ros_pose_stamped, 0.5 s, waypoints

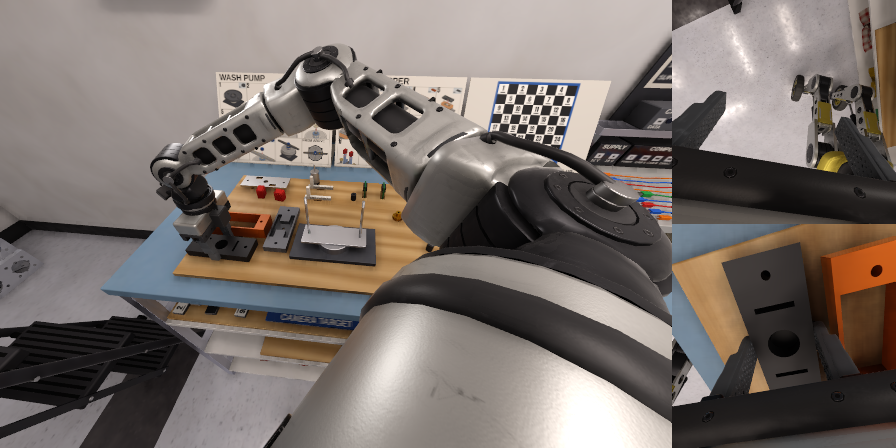R 518 -157 31, 0 0 -100, 53 -85 0, 55. L 288 365 328, 0 0 -100, 0 -100 0, 110. Base. Head -51 45. Camera 92 -63 440, 45 -55 -70, -77 -63 0
right_pose: {position: {x: 0.5185, y: -0.1566, z: 0.0312}, orientation: {x: 0.962, y: 0.275, z: 0.001, w: 0.001}}
right_gripper: {position: 0.0554}
left_pose: {position: {x: 0.2880, y: 0.3647, z: 0.3279}, orientation: {x: 1.000, y: 0.001, z: 0.000, w: 0.000}}
left_gripper: {position: 0.1100}
base: {forward: 0.0000, left: 0.0000, turn_left: 0.000}
head: {pan: -0.885, tilt: 0.781}

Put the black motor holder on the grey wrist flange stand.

right_pose: {position: {x: 0.4923, y: -0.1682, z: 0.0839}, orientation: {x: 0.962, y: 0.274, z: 0.001, w: 0.001}}
right_gripper: {position: 0.0455}
left_pose: {position: {x: 0.2882, y: 0.3648, z: 0.3279}, orientation: {x: 1.000, y: 0.001, z: 0.000, w: 0.000}}
base: {forward: -0.0001, left: 0.0000, turn_left: 0.000}
